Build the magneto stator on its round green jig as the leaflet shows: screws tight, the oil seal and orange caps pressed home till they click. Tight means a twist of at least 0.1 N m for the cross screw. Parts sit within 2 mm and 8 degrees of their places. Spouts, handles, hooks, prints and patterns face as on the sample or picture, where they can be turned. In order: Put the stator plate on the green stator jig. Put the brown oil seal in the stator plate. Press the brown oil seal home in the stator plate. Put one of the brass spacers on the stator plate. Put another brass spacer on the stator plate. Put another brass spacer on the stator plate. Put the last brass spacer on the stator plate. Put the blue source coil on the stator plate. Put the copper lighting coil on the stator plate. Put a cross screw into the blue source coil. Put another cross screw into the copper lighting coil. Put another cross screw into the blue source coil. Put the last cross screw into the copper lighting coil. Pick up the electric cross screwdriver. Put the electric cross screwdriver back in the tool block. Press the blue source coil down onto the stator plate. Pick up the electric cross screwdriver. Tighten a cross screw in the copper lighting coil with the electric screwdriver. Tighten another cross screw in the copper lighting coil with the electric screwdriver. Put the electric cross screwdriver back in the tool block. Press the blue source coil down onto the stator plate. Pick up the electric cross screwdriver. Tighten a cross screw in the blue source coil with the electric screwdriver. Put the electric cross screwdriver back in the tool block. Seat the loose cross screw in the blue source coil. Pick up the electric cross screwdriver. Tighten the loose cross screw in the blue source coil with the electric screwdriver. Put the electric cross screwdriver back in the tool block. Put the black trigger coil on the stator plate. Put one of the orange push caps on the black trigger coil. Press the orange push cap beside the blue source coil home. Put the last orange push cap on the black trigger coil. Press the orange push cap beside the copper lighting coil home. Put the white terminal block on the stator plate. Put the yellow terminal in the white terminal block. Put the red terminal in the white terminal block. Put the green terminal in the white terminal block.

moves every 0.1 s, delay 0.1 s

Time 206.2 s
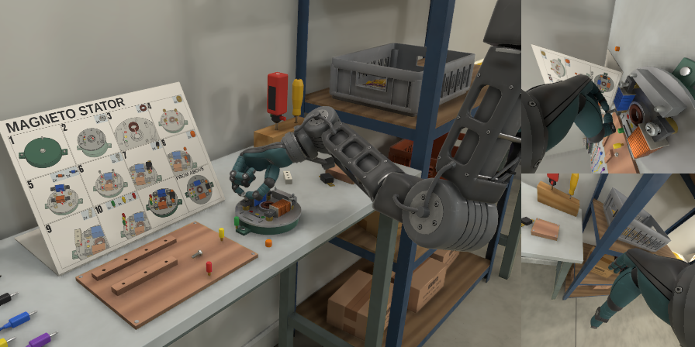C525 R634591517500600500474500597096t515488623i521606624m504606625r487607622e725529525 L486619481450568447575504434001t517466606i519444607m506456571r490460563e564588407

L500502501499500503500
L500503501
L500502501499499502500
L501502501495499505500
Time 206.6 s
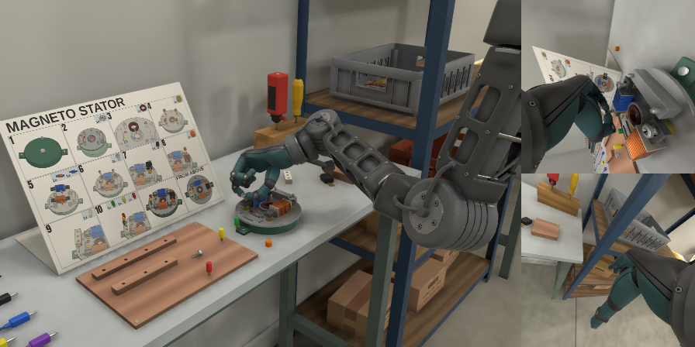C525 R634591517500600500474500597096t515488623i521606624m504606625r487607622e725529525 L486620482448566446575506434001t517466606i519444607m506456571r490460563e564588408

L502501501491500509500
L502500502489501511500
L501500502488500512500
L501501502489500511500
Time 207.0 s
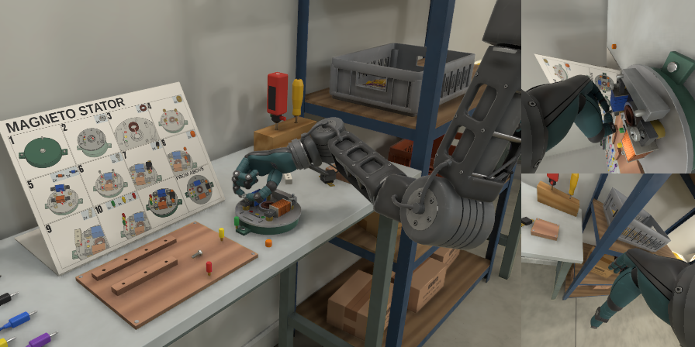C525 R634591517500600500474500597096t515488623i521606624m504606625r487607622e725529525 L487620482440551438574507434001t517466606i519444607m506456571r490460563e563588410

L502502502490500510500
L502502502492500507500
L501502501495500505500
hold
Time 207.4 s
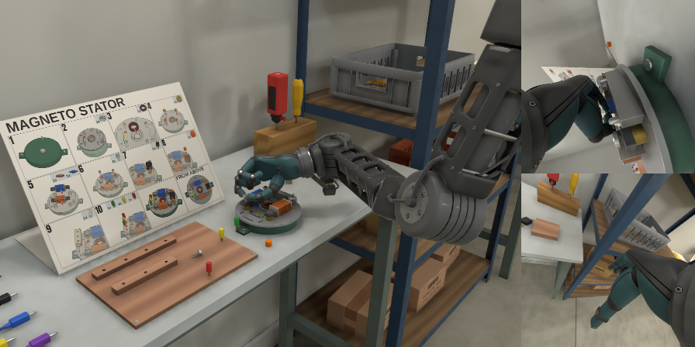C525 R634591517500600500474500597096t515488623i521606624m504606625r487607622e725529525 L487620482435534432574508433001t517466606i519444607m506456571r490460563e563588413

L500500500499500501500
L500500500
hold
hold
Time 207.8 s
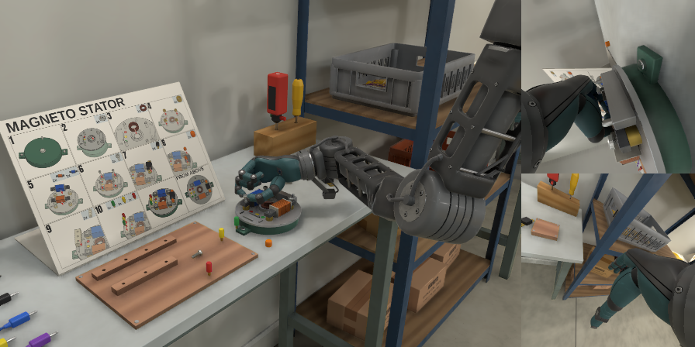C525 R634591517500600500474500597096t515488623i521606624m504606625r487607622e725529525 L487620482434532432574508433001t517466606i519444607m506456571r490460563e562588413

hold
hold
hold
hold
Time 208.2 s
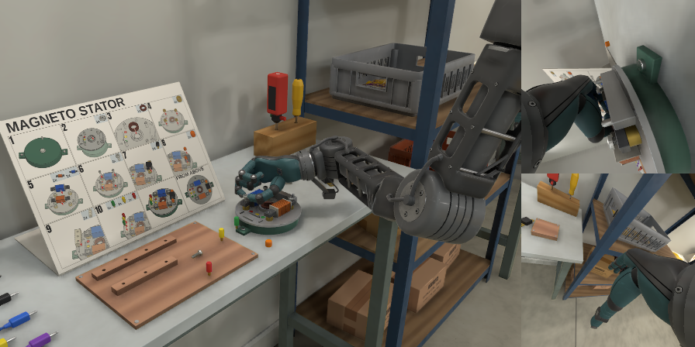C525 R634591517500600500474500597096t515488623i521606624m504606625r487607622e725529525 L487620482434532432574508433001t517466606i519444607m506456571r490460563e562588413

hold
hold
hold
hold
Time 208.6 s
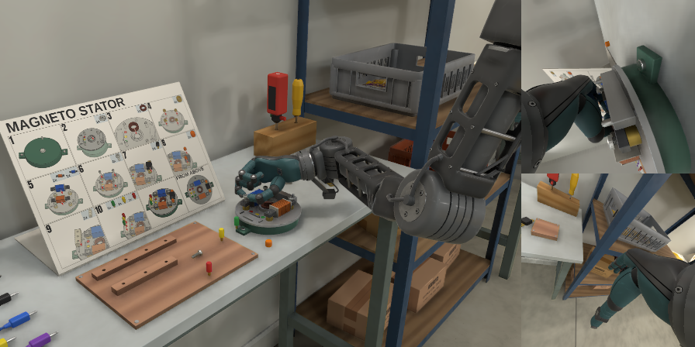C525 R634591517500600500474500597096t515488623i521606624m504606625r487607622e725529525 L487620482434532432574508433001t517466606i519444607m506456571r490460563e562588413

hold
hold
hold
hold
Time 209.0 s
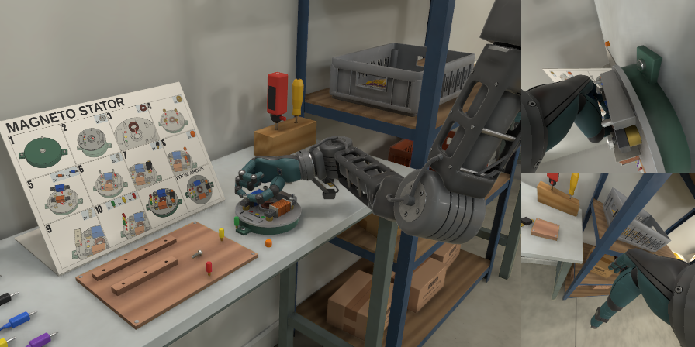C525 R634591517500600500474500597096t515488623i521606624m504606625r487607622e725529525 L487620482434532432574508433001t517466606i519444607m506456571r490460563e562588413

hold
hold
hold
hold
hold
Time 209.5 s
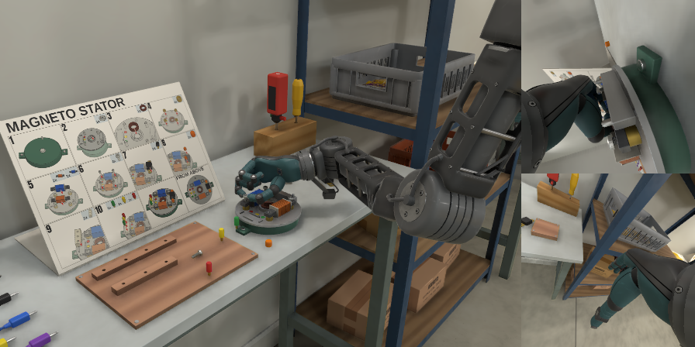C525 R634591517500600500474500597096t515488623i521606624m504606625r487607622e725529525 L487620482434532432574508433001t517466606i519444607m506456571r490460563e562588413

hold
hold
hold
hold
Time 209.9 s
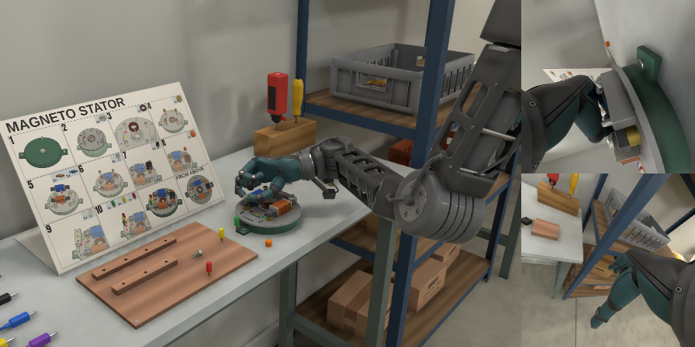C525 R634591517500600500474500597096t515488623i521606624m504606625r487607622e725529525 L487620482434532432574508433001t517466606i519444607m506456571r490460563e562588413

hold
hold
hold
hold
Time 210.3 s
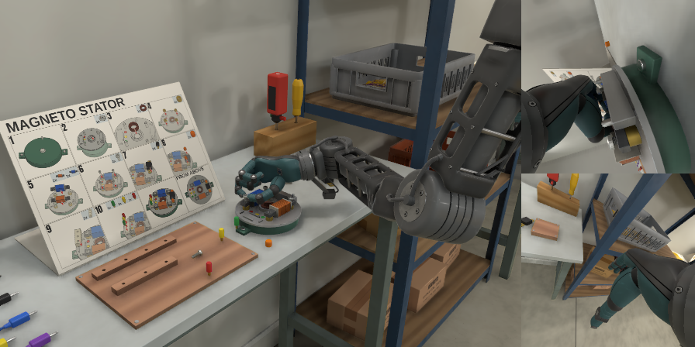C525 R634591517500600500474500597096t515488623i521606624m504606625r487607622e725529525 L487620482434532432574508433001t517466606i519444607m506456571r490460563e562588413

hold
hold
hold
L501500501i500501500
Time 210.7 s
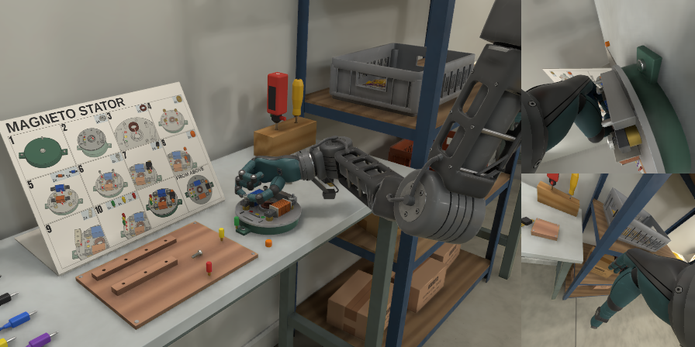C525 R634591517500600500474500597096t515488623i521606624m504606625r487607622e725529525 L487620482434532432574508433001t517466606i519444607m506456571r490460563e562588413

Lt500502500i500498500
Lt500505501i499496500
Lt500505500i500495500
Lt500502500i499495500m500500501r500500501
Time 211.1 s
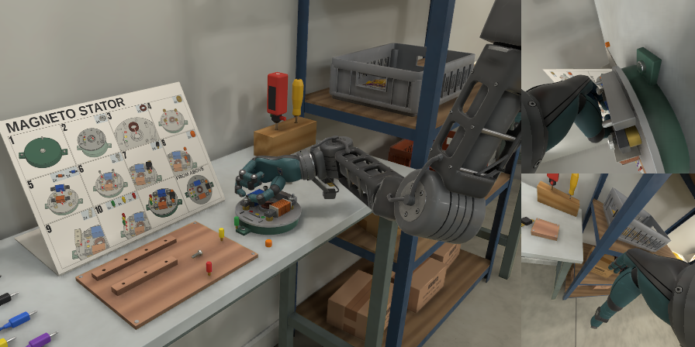C525 R634591517500600500474500597096t515488623i521606624m504606625r487607622e725529525 L487620482434532432574508433007t517470606i518440608m506456571r490460563e563588414

Lt500499500m500500502r500500502
hold
Li500499500m500500502r500500502
hold
L500498499
L499488497501501498500t501496499i501504499m500500499r500500499
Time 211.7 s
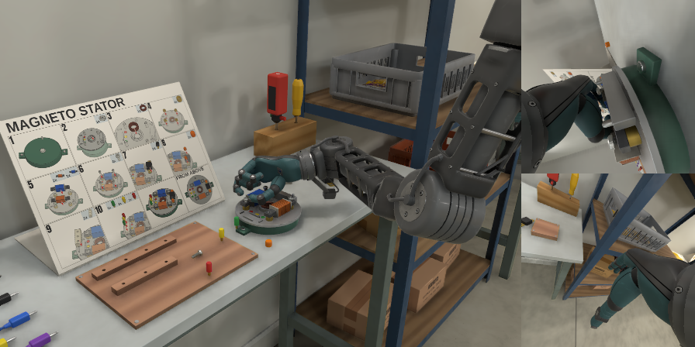C525 R634591517500600500474500597096t515488623i521606624m504606625r487607622e725529525 L487620482434532432574508433008t517469606i518437608m507457574r490460566e563588413

L496479494503502496500t500499500i500501500m499500500r500500501
L492480488507503492500t501495498i501504498m500500499r500500499
L490486483510504488500t500501500i499500500m500500501r500500501
L489492480511505487500t500498499i500504499m500500499r500500499
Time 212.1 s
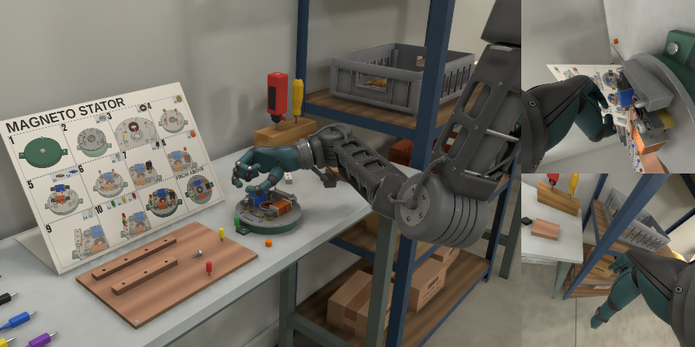C525 R634591517500600500474500597096t515488623i521606624m504606625r487607622e725529525 L485613479435543437572507431003t518466605i519439607m506457573r490460566e562587405

L489496480511505487500t500502501i500499501m500500501r500500501e496492469
L488498480511505487500t500501501i500499501e496491469
L487497480511506487500
L488498480511506487500
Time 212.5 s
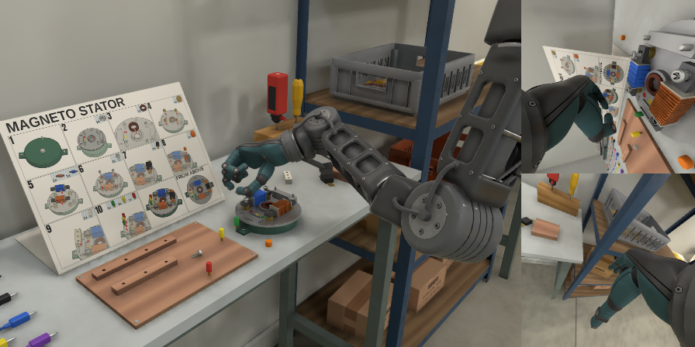C525 R633591517500600500474500597096t515488623i521606624m504606625r487607622e725529525 L480612471441564451567505426004t518467606i518439608m506457574r490460566e560584392

L488498480511505486500
L488498480511505486500
L488499480510505486500
L488499480509505485500
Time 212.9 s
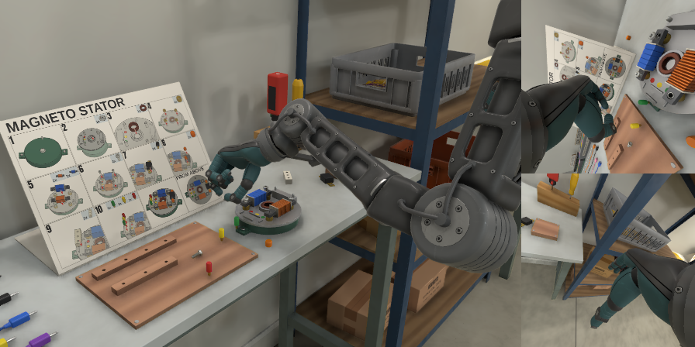C525 R634591517500600500474500597096t515488623i521606624m504606625r487607622e725529525 L476611464452581467561505421005t518467606i518439608m506457574r490460567e559579381

L487499480509506484500
L487499481509506484500
L487500480509505484500
L487501481508505485500
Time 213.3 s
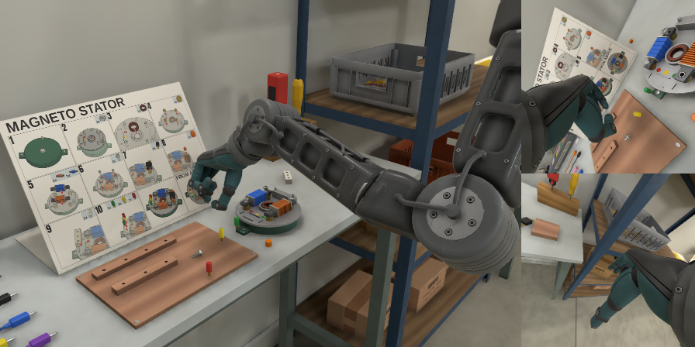C525 R634591517500600500474500597096t515488623i521606624m504606625r487607622e725529525 L471611456470594482555502417005t518467606i518439608m506457574r490460567e554571373

L488503481508505485500
L488508481509506484500
L488515482509505485500
L491522487506504489500
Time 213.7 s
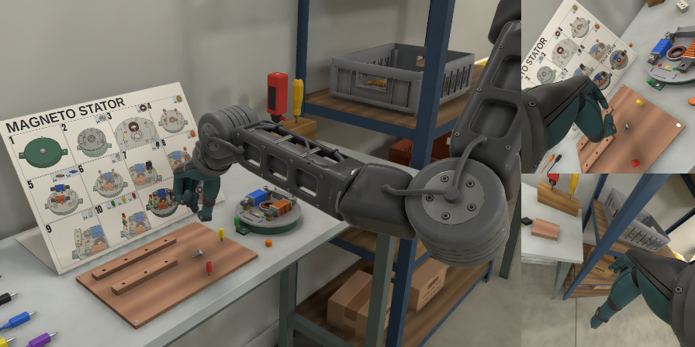C525 R634591517500600500474500597096t515488623i521606624m504606625r487607622e725529525 L466613448491599496548501412005t518467606i518439608m506457574r490460567e549566371

L495527493504503493500
L499528497
L501524499
L501514500
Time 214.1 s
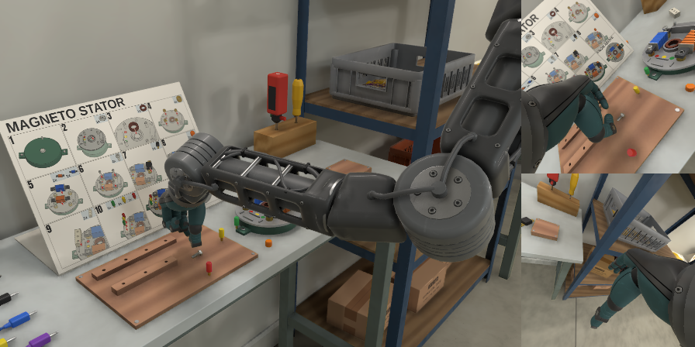C525 R634591517500600500474500597096t515488623i521606624m504606625r487607622e725529525 L464624446499600501545501411005t518467606i518439608m506457574r490460567e548568374

hold
hold
hold
hold
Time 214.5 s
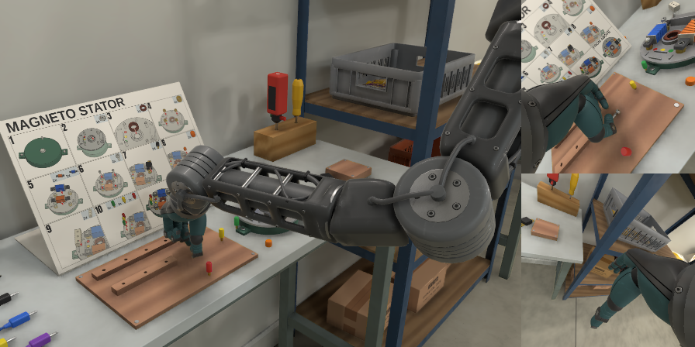C525 R634591517500600500474500597096t515488623i521606624m504606625r487607622e725529525 L464626446499600501545501411005t518467606i518439608m506457574r490460567e548568374

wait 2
L504505501500501500500
L508509502
L507511502500501500500
L503510501
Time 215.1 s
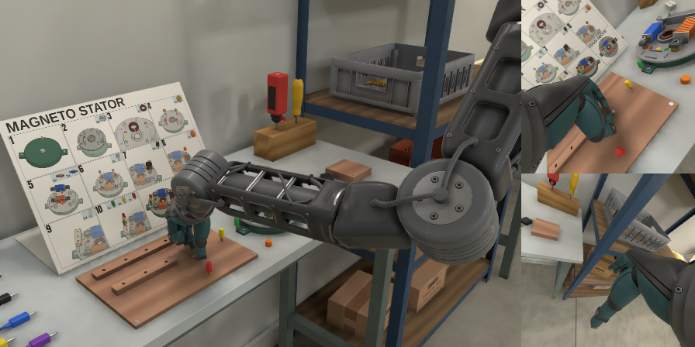C525 R634591517500600500474500597096t515488623i521606624m504606625r487607622e725529525 L467629446499600501544501410005t518467606i518439608m506457574r490460567e550569374

L500506500
hold
L500501500
hold
Lt500495500i500505500
L500500500
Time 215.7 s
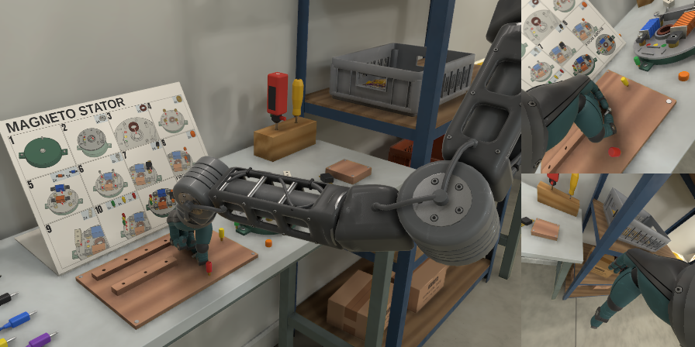C525 R634591517500600500474500597096t515488623i521606624m504606625r487607622e725529525 L467631446499600501544501410004t518467606i518439608m506457574r490460567e550570375

hold
Li501505500
Lt500501500
Lt500502499i500502499r500500499
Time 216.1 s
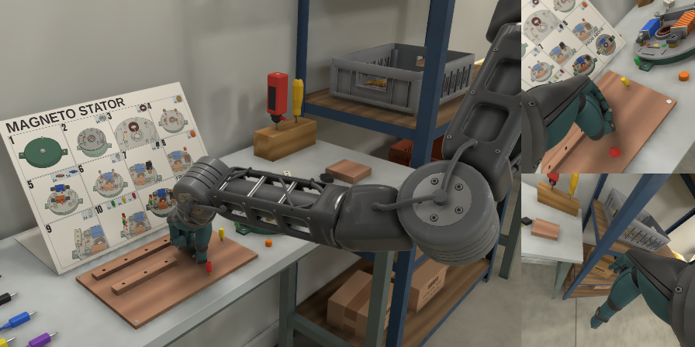C525 R634591517500600500474500597096t515488623i521606624m504606625r487607622e725529525 L467631446499600501544501410000t518463606i519445608m506457574r490460567e550570375

Lt500499498i500502498m500500497r500500497
Lt500498499i500502499
Lm500500497r500500497
Li500501500m500500497r500500497
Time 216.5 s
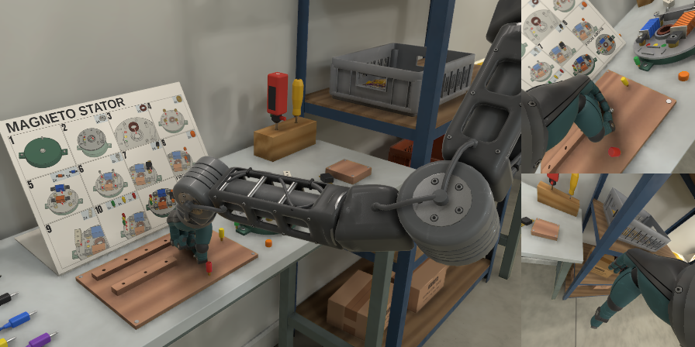C525 R634591517500600500474500597096t515488623i521606624m504606625r487607622e725529525 L467631446499600501544501410000t518463605i519447607m506457572r490460564e550570375

Lm500500497r500499498
Lt500498500r500499498
hold
Li500502500
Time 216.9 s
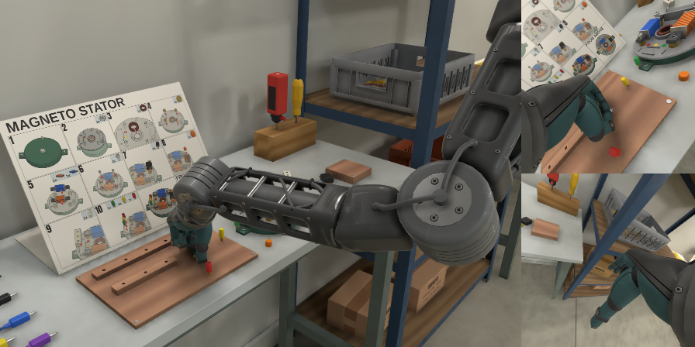C525 R634591517500600500474500597096t515488623i521606624m504606625r487607622e725529525 L467631446499600501544501410000t518463606i519447607m507456569r490459561e550570375

Li500502499
hold
hold
hold
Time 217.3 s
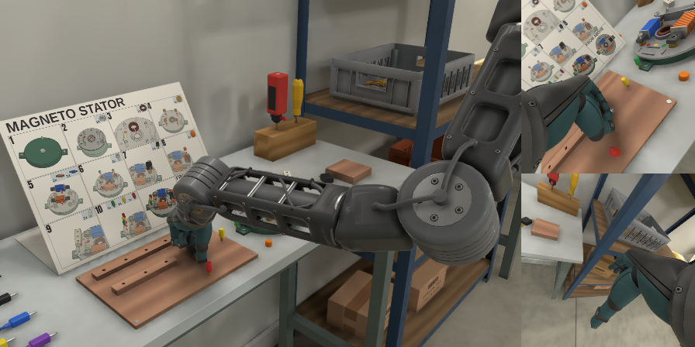C525 R634591517500600500474500597096t515488623i521606624m504606625r487607622e725529525 L467631446499600501544501410000t518463606i519447607m507457569r490459560e550570375

L506501500
L513501499
L517502499499500499500
L517503499499498499500
L515503500500493499500
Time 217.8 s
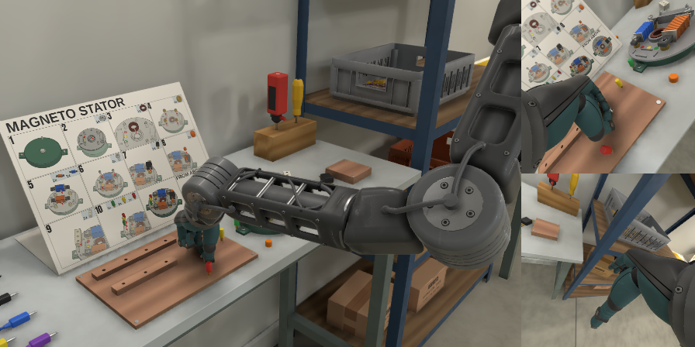C525 R634591517500600500474500597096t515488623i521606624m504606625r487607622e725529525 L471631446500600500545500410000t518462606i519447607m507457569r490459560e554570372

L514503499500487500500
L512502500500483500500t500498499m500500499
L510502501500481500500i500503499r500500499
L508502501500481500500t500497499m500499498r500499498
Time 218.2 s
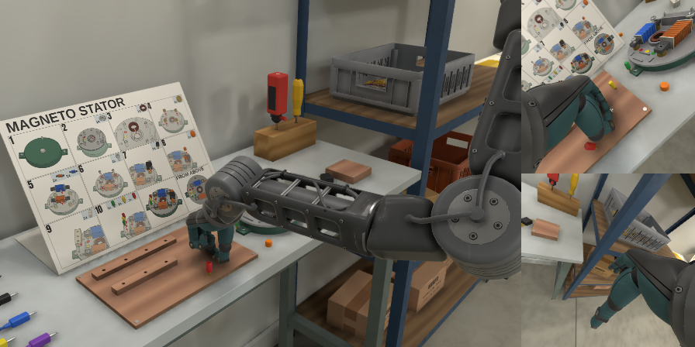C525 R633591517500600500474500597096t515488623i521606624m504606625r487607622e725529525 L476631446500600500561501421000t518462606i519447607m507456568r490459560e562574372

L508501501500481500500m500499498
L508501501500481500500m500499498r500499498
L508501501500481500500m500500498
L507501501499481500500
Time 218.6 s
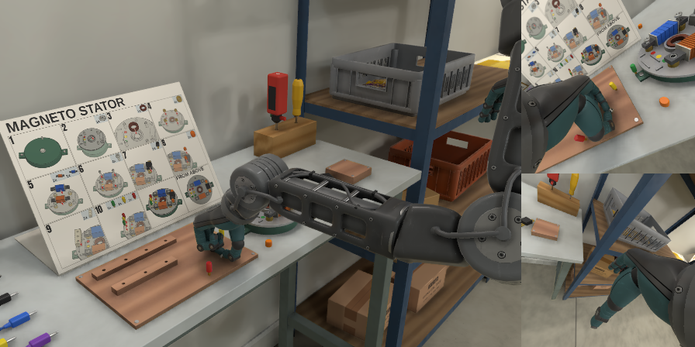C525 R634591517500600500474500597096t515488623i521606624m504606625r487607622e724529525 L479631446500600501581501441000t517462606i519447607m507455566r490458558e572581377

L507500501499481500500e516510512
L508500501500481500500e510505507
L507500500500481500500e507503505
L507500500500481500500t500499499e505503505
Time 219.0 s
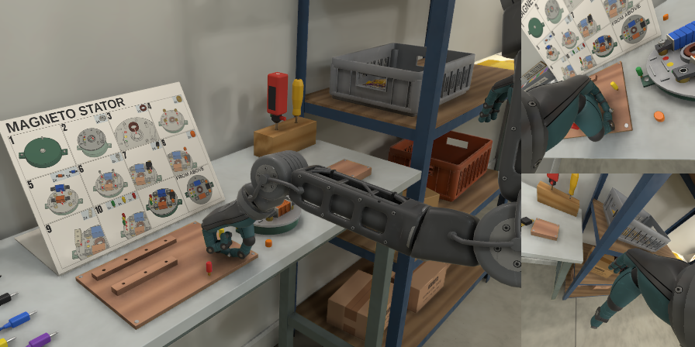C525 R634591517500600500474500597096t515488623i521606624m504606625r487607622e725529525 L483632446500600500594500466000t517462606i519447608m507456565r490458558e577584381

L507500501500482500500i500502499m500500501r500501501e503503505
L506500501499483500500m500500502r500501502e500502503
L505500501499486500500m500500503e498500501
L502500500500492500500e498499500
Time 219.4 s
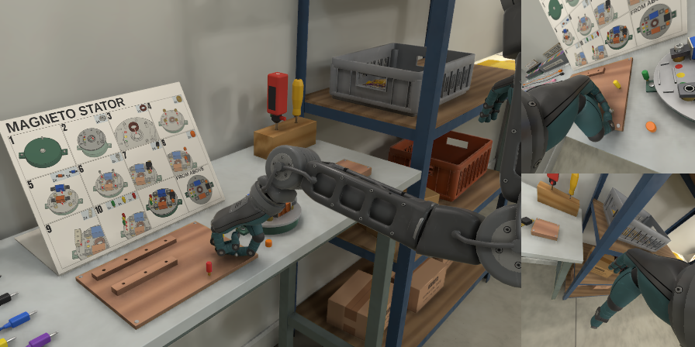C525 R634591517500600500474500597096t515488623i521606624m504606625r487607622e725529525 L485632446500600500600500491000t517463606i519447608m507456566r490459559e578584382

hold
hold
hold
Lt500499500i500501499
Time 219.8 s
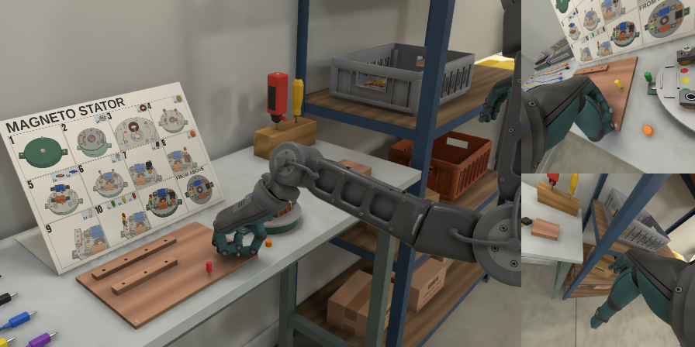C525 R634591517500600500474500597096t515488623i521606624m504606625r487607622e725529525 L486632446500600500600500495000t517463606i519447608m507456568r490459560e578584382

Lt500500501i500501500
Lt500502500i500498500
Lt500505500i499495500
Lt500507500i499491500m500500502r500500502
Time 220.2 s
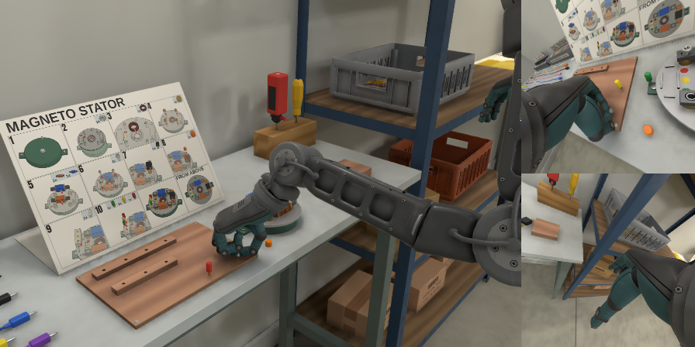C525 R634591517500600500474500597096t515488623i521606624m504606625r487607622e725529525 L486632446500600500600500495000t517464606i519446608m507456568r490459560e578584382

Lt500503500i499493500r500501504
Lm500500502r500501505
Lm500500502
Lr500500502
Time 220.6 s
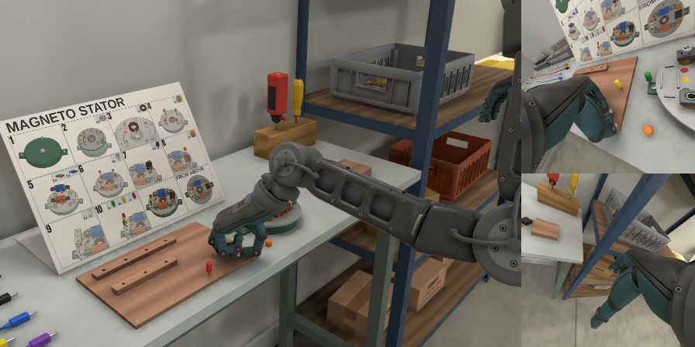C525 R634591517500600500474500597096t515488623i521606624m504606625r487607622e725529525 L486632446500600500600500495005t517468606i518438608m507456570r490460564e578584382

Lm499500502r500500501
L500496500t500500501m499500502r500500501e496498496
L500490500m500500502e490493489
L500487499m500500502e488492487
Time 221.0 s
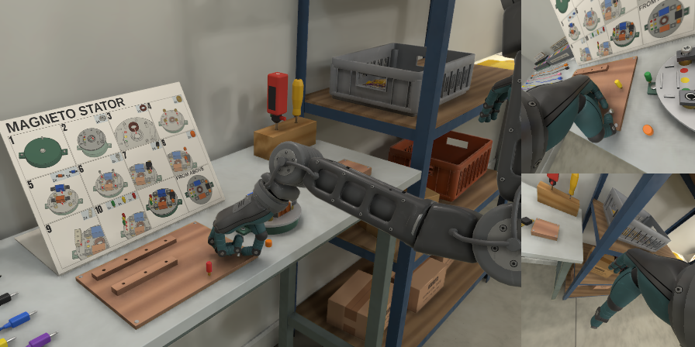C525 R634591517500600500474500597096t515488623i521606624m504606625r487607622e725529525 L486631446500600500600500495005t517467606i518438608m506456572r490460566e576583380

L500486500e492494492
L501491500
L500495501m500500501
hold
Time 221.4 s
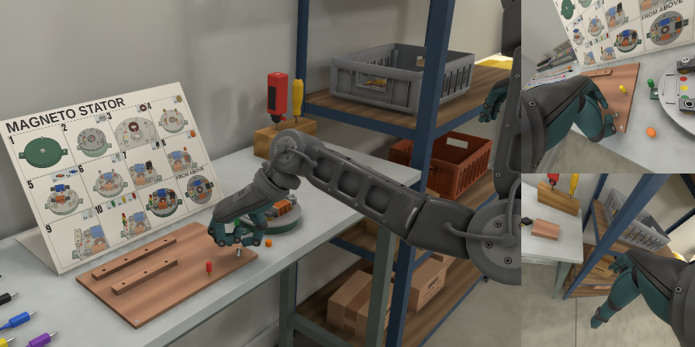C525 R634591517500600500474500597096t515488623i521606624m504606625r487607622e725529525 L486626446500600500600500495005t517467607i518438608m506456574r490460566e574581378

hold
hold
hold
L501500502 B500500502
L501500505 B500500504
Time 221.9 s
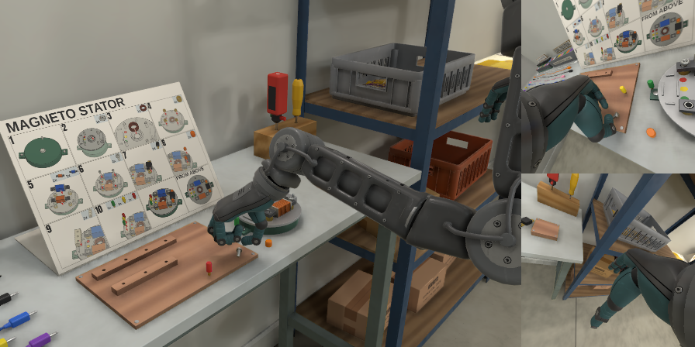C525 R633591517500600500474500597096t515488623i521606624m504606625r487607622e724529525 L486626446500600500600500495005t517467607i518438608m506456574r490460566e574581378

L501500508500501500500 B500500506
L501500510500502500500 B500500508
L502500512500503500500 B500500511
L502500514500503500500 B500500513
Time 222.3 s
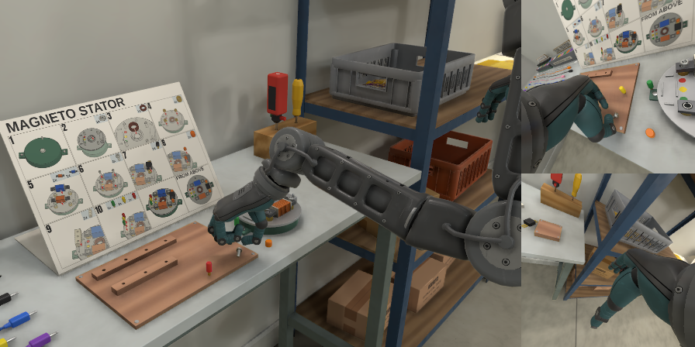C525 R631591517500600500472500596096t515488623i521606624m504606625r487607622e722529527 L486626446500600500600500495005t517467607i518438608m506456574r490460566e573582378

L503500517500503500500 B500500514
L503500519500503500500 B500500515
L503500520500503500500 B500500517
L503499522500504500500 B500500519
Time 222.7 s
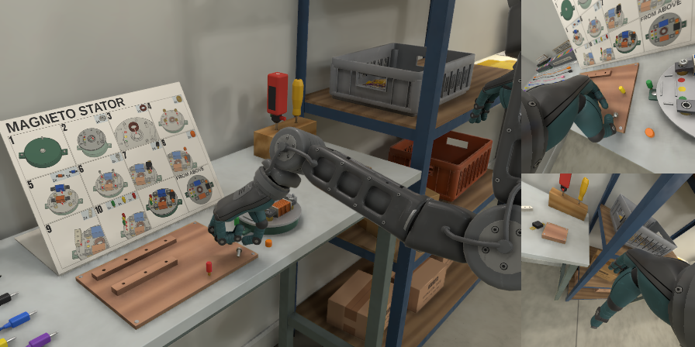C525 R627591516500600500467500595096t515488623i521606624m504606625r487607622e717529530 L486626447500600500600500495005t517467607i518438608m506456574r490460566e573584378

L504499523500504500500 B500500520
L504500525500504500500e491502509 B500500521
L505501526500505500500 B500500522
L504500527500505500500 B500500523
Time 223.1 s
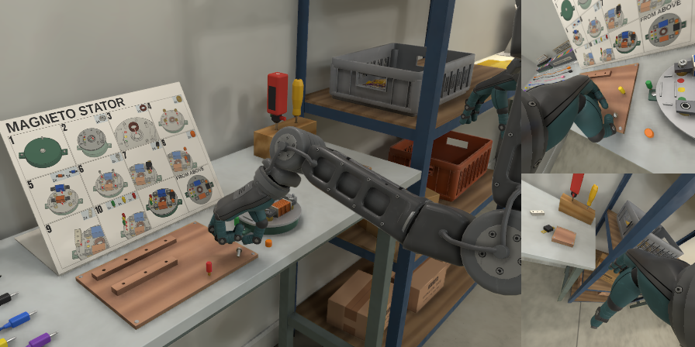C525 R621591514500600500461500592096t515488623i521606624m504606625r487607622e710529534 L486626447500600500600500495005t517467607i518438608m506456574r490460566e572585378

L504499528500505500500 B500500524
L505499529500505500500 B500500524
L505500528500505500500 B500500525
L505500528500505500500 B500500525
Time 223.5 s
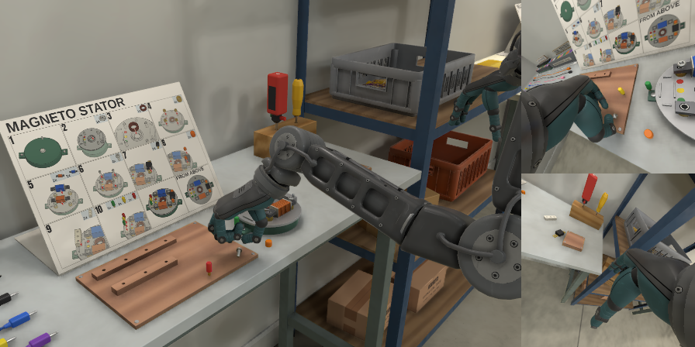C525 R614591511500600500455500589096t515488623i521606624m504606625r487607622e702529538 L486626447500600500600500495005t517467607i518438608m506456574r490460566e572586378

L505500528500505500500 B500500524
L505500528501505500500 B500500524
L505500527501505500500 B500500523
L505500526500505500500 B500500523
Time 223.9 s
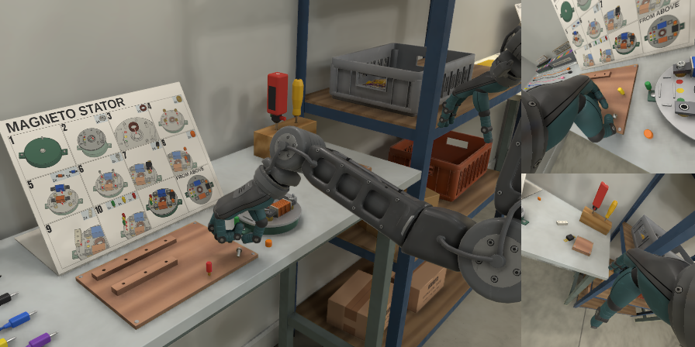C525 R608591509500600500449500586096t515488623i521606624m504606625r487607622e693529541 L486626447500600500600500495005t517467607i518438608m506456574r490460566e573587379

L504499526500504500500e492501511 B500500522
L504500524500504500500 B500500521
L503500522500504500500 B500500519
L504500521500504500500 B500500518
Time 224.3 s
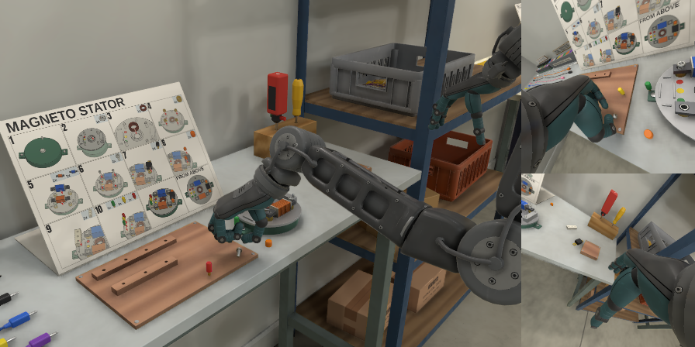C525 R603591506500600500444500583096t515488623i521606624m504606625r487607622e687529543 L486626447500600500600500495005t517467607i518438608m506456574r490460566e572587379

L504500520500503500500 B500500517
L503500518500503500500 B500500515
L502500515500503500500 B500500513
L502499513 B500500512
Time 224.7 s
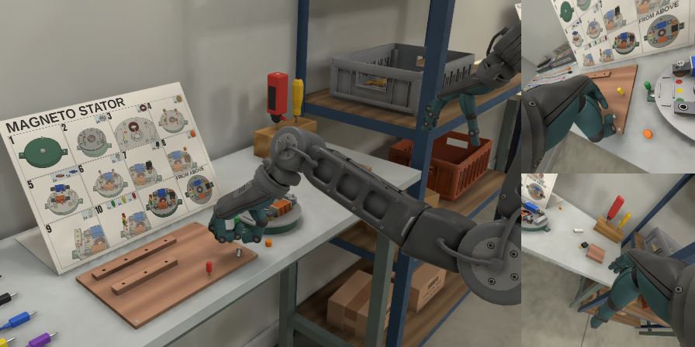C525 R599591503500600500440500580096t515488623i521606624m504606625r487607622e680529545 L486626447500600500600500495005t517467607i518438608m506456574r490460566e573588379

L502500511500502500500 B500500510
L502500509 B500500508
L501500506500501500500 B500500505
L500500503 B500500503
